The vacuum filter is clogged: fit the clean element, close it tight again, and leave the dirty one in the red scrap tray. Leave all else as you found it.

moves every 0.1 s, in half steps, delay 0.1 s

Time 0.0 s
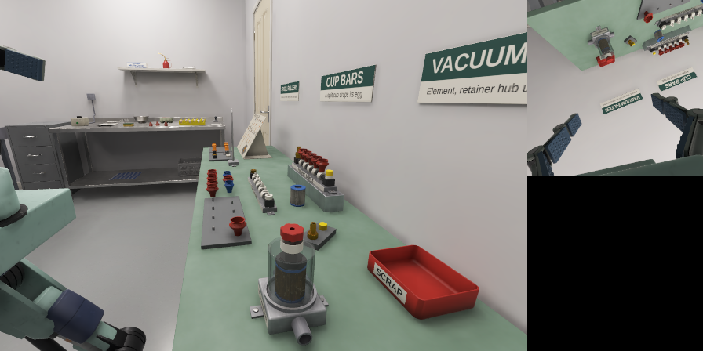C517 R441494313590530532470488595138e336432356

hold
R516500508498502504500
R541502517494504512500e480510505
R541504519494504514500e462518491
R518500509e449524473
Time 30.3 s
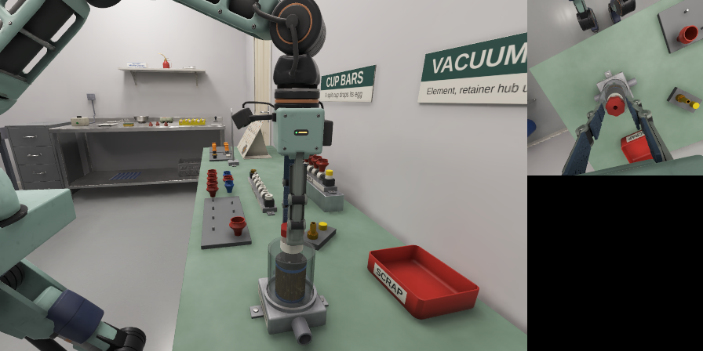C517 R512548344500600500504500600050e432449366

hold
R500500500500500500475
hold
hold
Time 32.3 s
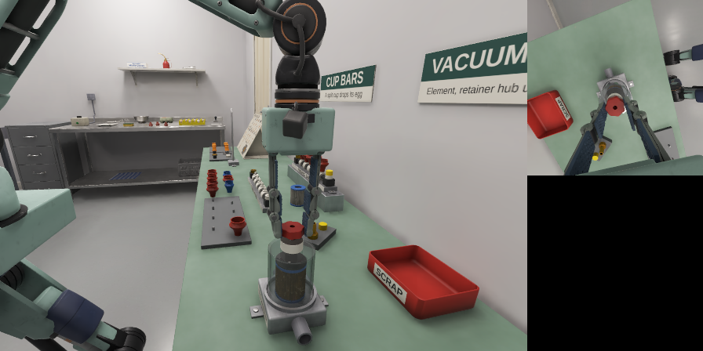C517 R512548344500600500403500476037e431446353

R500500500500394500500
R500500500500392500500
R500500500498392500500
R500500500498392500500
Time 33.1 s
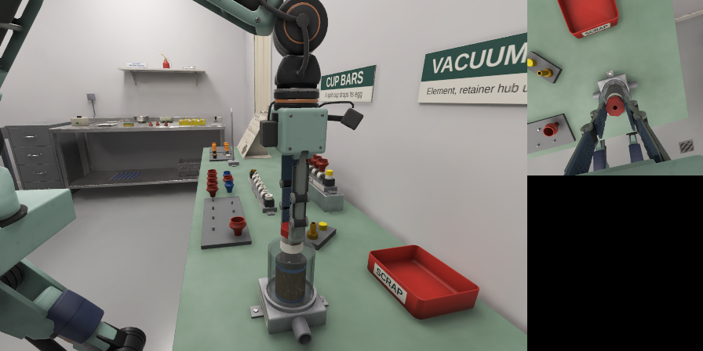C517 R512548344500600500529500404037e430445343

R500500500498392500500
R500500500498392500500
R500500500498392500500
R500500500498392500500
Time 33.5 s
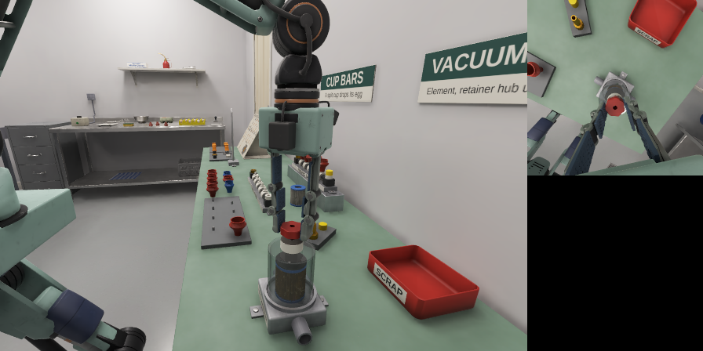C517 R512548344500600500589500455037e431446337

R500500500500392500500
R500502500500392500500
R500502500500392500500
R500502500500392500500
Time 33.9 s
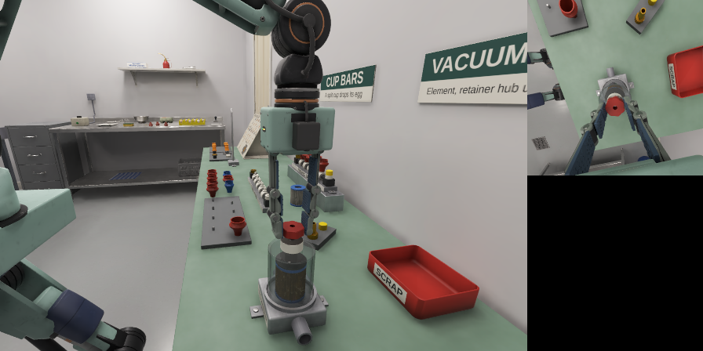C517 R512548344500600500594500534037e431447332

R500502500500392500500
R500502500500394500500
R498502500500392502500e503514466
R498500500500400502500
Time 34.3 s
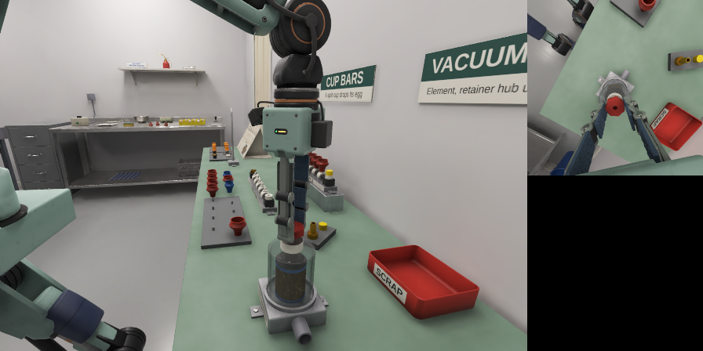C517 R512548344500600500540500592037e431449326

R500498500500436500500
R500494500
R500490500
R500490500500500500500
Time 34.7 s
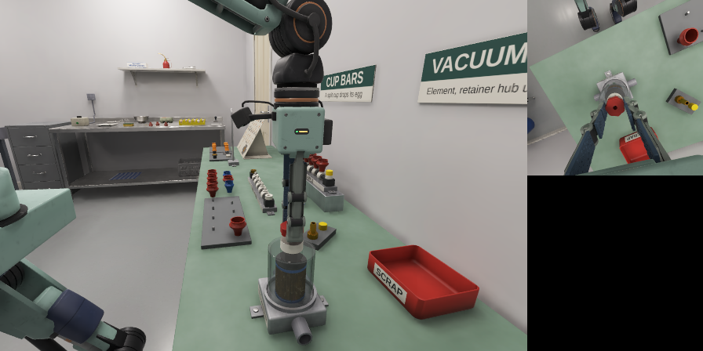C517 R512547344500600500493500600037e431451322

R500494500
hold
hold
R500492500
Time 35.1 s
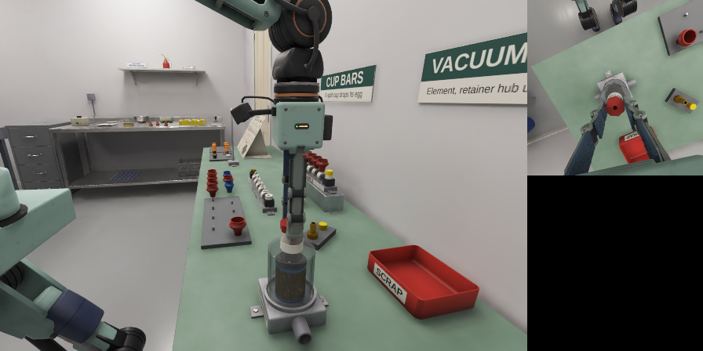C517 R512546344500600500493500600037e431450322

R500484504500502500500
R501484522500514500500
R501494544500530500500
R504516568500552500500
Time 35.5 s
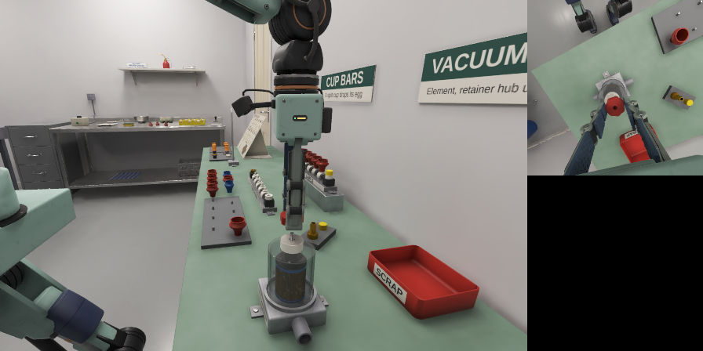C517 R512543347500600501500499600038e430449323

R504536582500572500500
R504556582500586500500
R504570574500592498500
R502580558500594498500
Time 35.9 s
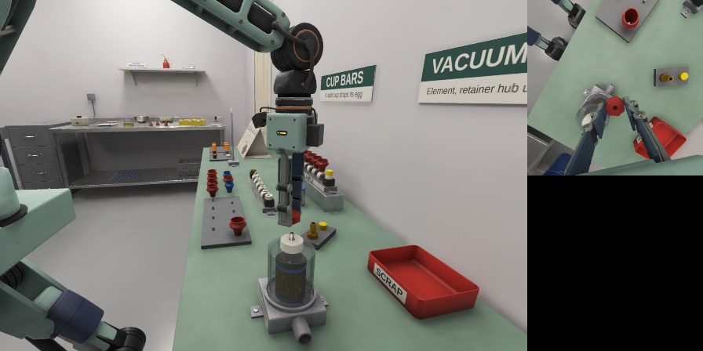C517 R513553364500600500553500585037e435451334

R501588546500594498500
R503594532502586498500
R503592518502572498500
R500578508502548500500
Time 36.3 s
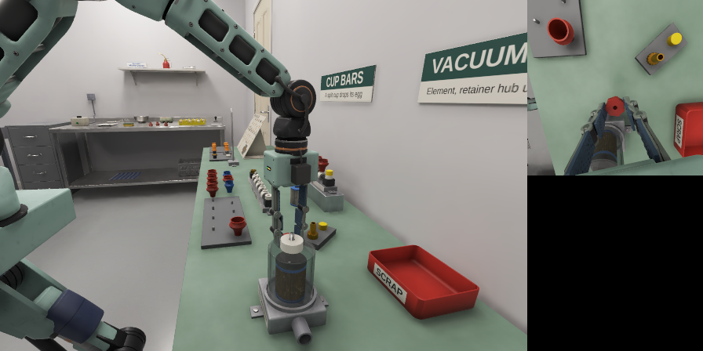C517 R514572373500600500594500534037e442457344

R500560504500524500500
R500538500
R500524500
R500510500
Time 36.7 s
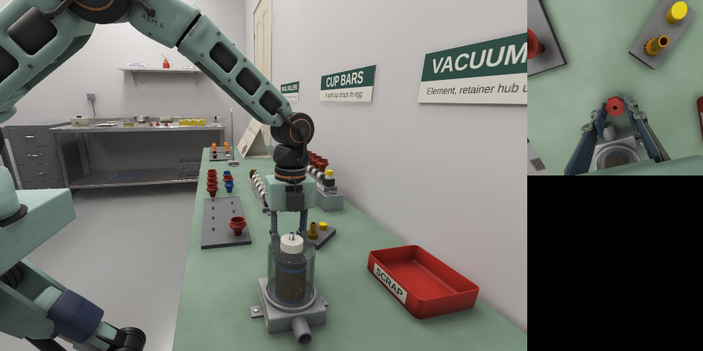C517 R514584373500600500598500518037e447463347

hold
hold
R500502500500502500521
hold
hold
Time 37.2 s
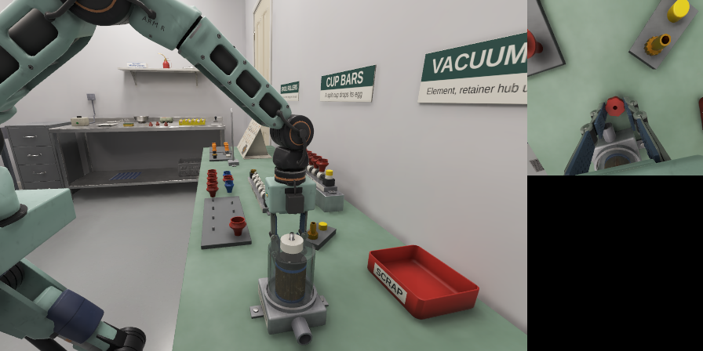C517 R514585373500600500599500517041e447463347

hold
hold
hold
R500484500
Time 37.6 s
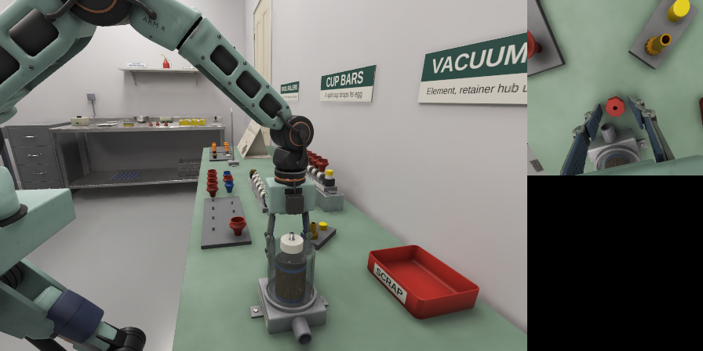C517 R514585373500600500599500517058e447463347

R500460500500504498500
R500432498502524494500
R496412494502554490500
R494406486504576486500
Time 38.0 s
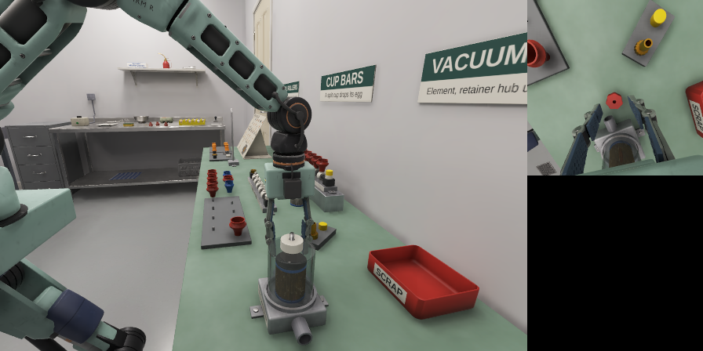C517 R514574373503600500600497504058e443458347

R495408480507588482500
R495416468511592482500
R495424458514594484500
R494436446518594483500
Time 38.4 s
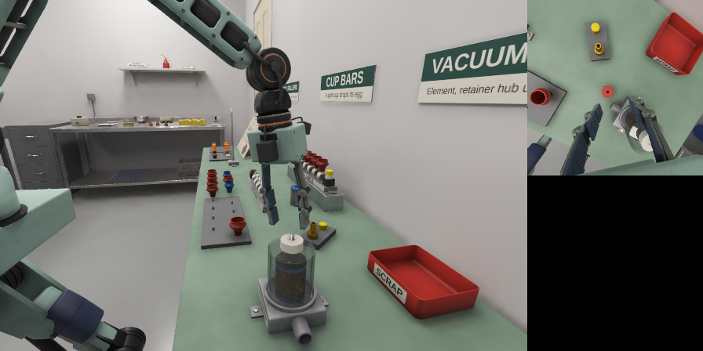C517 R512555367517599500580486441058e428443350

R494448436521592481500
R494462422521588481500
R493484414522580483500
R496510426520564487500
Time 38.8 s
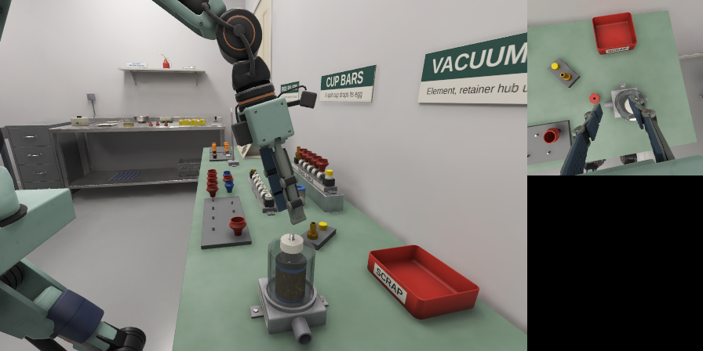C517 R511545352530595499523492403058e415434350

R497532456514538492500
R497542480506518496500
R500538494
R500522500500502500500
